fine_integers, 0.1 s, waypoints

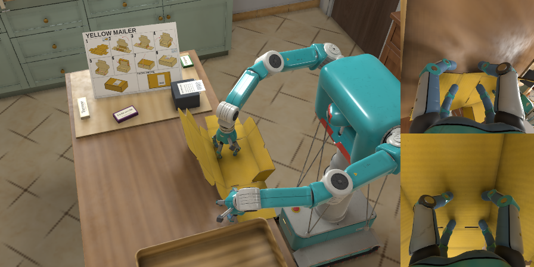R 592 -55 15, 0 0 -100, 65 -76 0, 70, tips 0 -42 123, 42 0 123, 0 42 123, -42 0 123. L 670 225 44, 10 -50 -86, 93 -27 26, 55, tips 0 34 123, 34 0 123, 0 -34 123, -35 0 124. Base. Camera 986 1001 1329, -18 -66 -73, -96 28 -2
59153,-5471,1513,29436,10881,62,7020,0,-4167,12346,4196,0,12315,0,4193,12301,-4181,0,12291,67042,22506,4403,21574,15095,-2975,5527,0,3421,12267,3440,0,12324,0,-3446,12334,-3474,0,12359,0,0,0

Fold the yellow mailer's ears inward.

59131,-5457,298,29357,10976,-100,6989,0,-4167,12246,5405,0,12405,0,4250,12312,-4486,0,12482,67241,22593,4258,21584,15117,-2925,5511,0,3328,12265,3449,0,12319,0,-3369,12324,-3437,0,12292,1,0,-3
